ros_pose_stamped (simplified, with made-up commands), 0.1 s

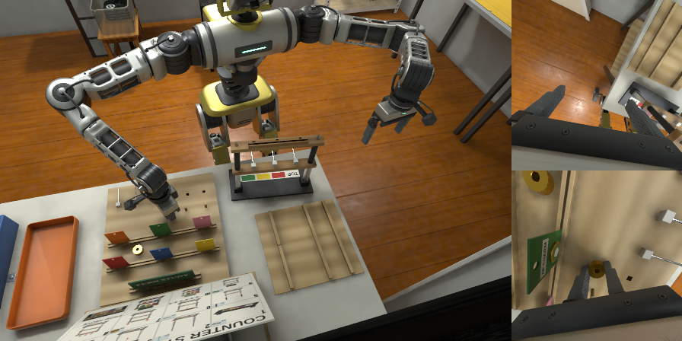R 340 -382 34, 0 0 -100, -94 -33 0, 27. L 444 278 253, 0 0 -100, 0 -100 0, 110. Base. Camera 824 -310 898, -51 24 -83, 39 92 3
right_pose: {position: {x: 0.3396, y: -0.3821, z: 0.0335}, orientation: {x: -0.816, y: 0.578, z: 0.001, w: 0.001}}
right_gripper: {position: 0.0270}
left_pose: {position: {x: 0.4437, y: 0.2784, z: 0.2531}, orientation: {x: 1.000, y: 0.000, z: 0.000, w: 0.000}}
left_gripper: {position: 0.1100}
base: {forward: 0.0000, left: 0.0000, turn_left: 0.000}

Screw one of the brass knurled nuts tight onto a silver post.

right_pose: {position: {x: 0.3396, y: -0.3821, z: 0.0405}, orientation: {x: -0.816, y: 0.578, z: 0.001, w: 0.001}}
right_gripper: {position: 0.0000}
